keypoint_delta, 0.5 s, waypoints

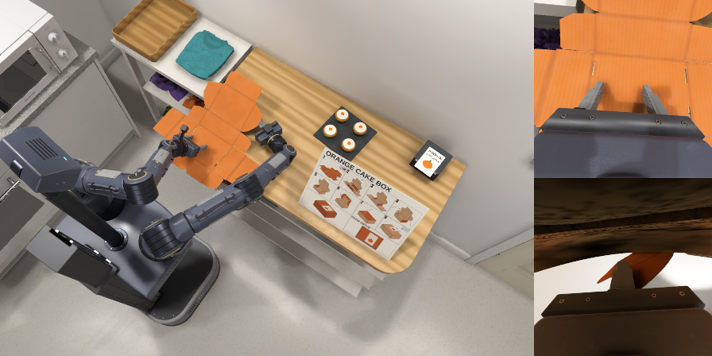R -53 1609 938, -57 7 82, -82 0 -57, 0. L -303 1654 845, 40 74 55, 81 0 -59, 68. Base. Camera 1671, 0 93 38, 100 0 0

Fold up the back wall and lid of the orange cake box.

R474410452445501456453501447 L500504500494502503501501497 B500500500
